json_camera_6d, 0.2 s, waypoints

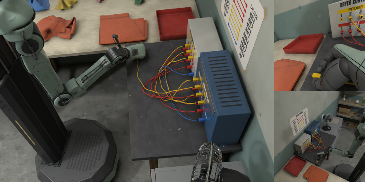R 0 -253 1690, -2 -19 98, 100 -8 1, 9, tips 20 36 148, 21 75 150, 8 52 89, -13 48 80. Base. Camera 1222, -7 -59 -80
{"arm": {"position": [0.000, -0.253, 1.690], "rotation": [-0.082, -0.978, -0.191, 0.996, -0.085, 0.006], "gripper": 0.009, "thumb": [0.020, 0.036, 0.148], "index": [0.021, 0.075, 0.150], "middle": [0.008, 0.052, 0.089], "ring": [-0.013, 0.048, 0.080]}, "base": [0.000, 0.000, 0.000]}

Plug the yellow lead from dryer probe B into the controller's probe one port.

{"arm": {"position": [0.000, -0.250, 1.694], "rotation": [-0.082, -0.978, -0.192, 0.996, -0.084, 0.006], "gripper": 0.009, "thumb": [0.020, 0.036, 0.148], "index": [0.021, 0.076, 0.150], "middle": [0.008, 0.053, 0.089], "ring": [-0.013, 0.048, 0.080]}, "base": [0.000, 0.000, 0.000]}
